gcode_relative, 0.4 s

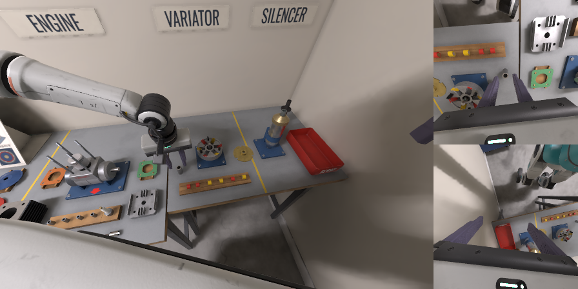R 371 -347 1173, 0 0 -100, 0 100 0, 128. L 406 217 887, 12 7 -99, -44 90 1, 40. Base. Head 11 49. Camera 146 16 1337, 64 13 -76, 20 -98 0

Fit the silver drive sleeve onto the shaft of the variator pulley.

T2 G91 G1 X1.5 Y-0.8 Z0.7 A-2.9 B5.3 C-3.0 S40.0
